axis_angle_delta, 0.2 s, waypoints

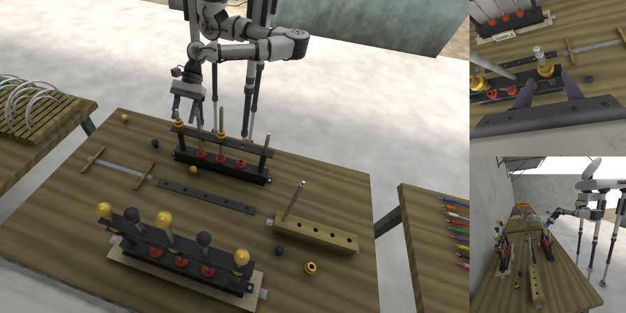R 681 47 1002, 71 1 -70, 1 -100 0, 53. Base. Camera 1213 374 1556, -61 -15 -78, -30 95 5

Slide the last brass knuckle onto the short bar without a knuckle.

position: -1.4 0.0 0.7; rotation: -0.21 0.44 -0.87 1.5
base: 0.0 0.0 0.0
